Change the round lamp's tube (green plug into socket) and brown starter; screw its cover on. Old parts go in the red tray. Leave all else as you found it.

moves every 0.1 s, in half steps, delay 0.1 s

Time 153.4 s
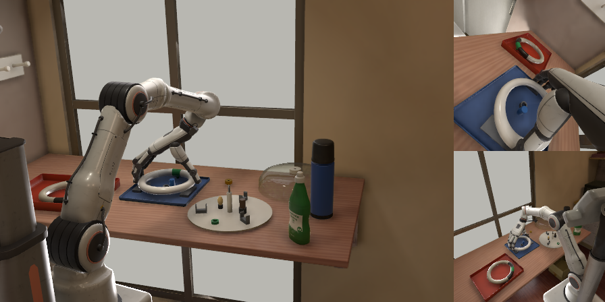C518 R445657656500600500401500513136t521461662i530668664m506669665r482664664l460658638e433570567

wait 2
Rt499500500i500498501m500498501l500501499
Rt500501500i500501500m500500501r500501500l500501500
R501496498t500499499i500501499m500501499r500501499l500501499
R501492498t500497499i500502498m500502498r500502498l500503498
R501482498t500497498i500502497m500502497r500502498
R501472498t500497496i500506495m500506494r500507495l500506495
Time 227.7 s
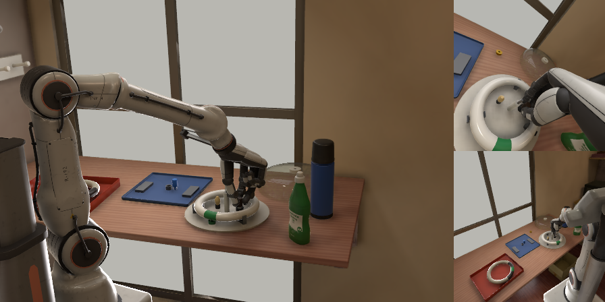C518 R505649599500600499562501578006t522551676i534580678m508577677r486557587l470557578e408551517

R498496499502456501500
R500494500504448502500r500501496l500501497
R501494498504444502500
R501494498502438501500t502518494r499501497l500501497
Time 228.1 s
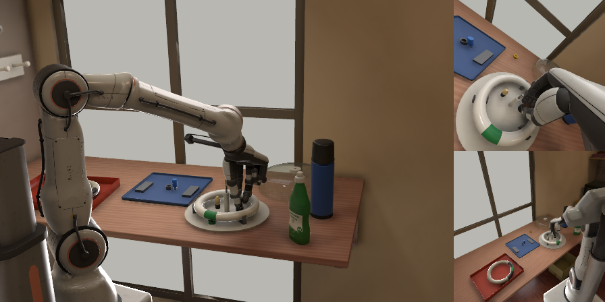C518 R505649599500600500531500595006t521551676i534580678m508577677r486558582l469559575e415551521

R501492498501430503500
R501492498501430503500i497489496r499502498
R500492500501456503500
R500492500
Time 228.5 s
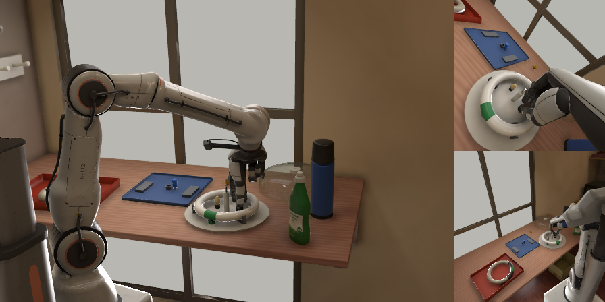C518 R506649599500600501483499599006t522551676i534580678m508577677r486560580l469559572e427553526

hold
hold
R498498499500500500500
hold
hold
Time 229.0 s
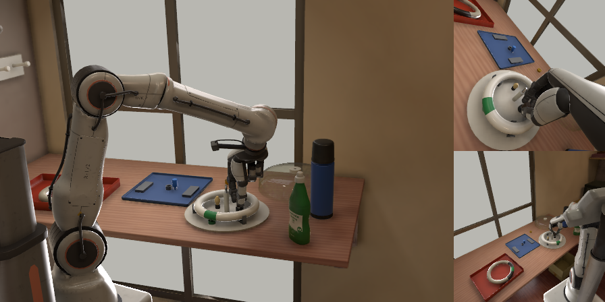C518 R506649599500600500480499598006t522551676i534580678m508577677r486561579l469559572e428554527

Ri497488496m500494497r500501499
R498498499
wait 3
R499496497t501516495i498489496
R499494497500502500500t500507498i499495498m500497499
Rt500499500i499500500m500500499
R498498499500508500500t500499500i500501500m500501500r501500500l499500500
R496498498500534500500t500498500i500501500m500501500
